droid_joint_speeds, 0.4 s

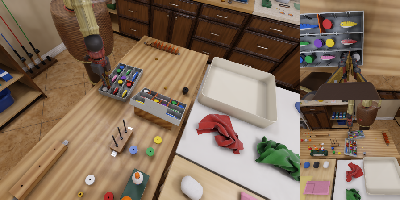R joints 1 25 50 90 1 15 -46, 505 -6 52, 0 0 -100, 70 -72 0, 2. Torso joints 418. Base. Camera 1139 -46 707, -52 29 -81, 43 90 5

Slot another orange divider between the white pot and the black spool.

[0.00, 0.01, 0.00, -0.01, 0.00, 0.01, 0.00, 0.87, 0.000, 0.000, 0.000, 0.000]
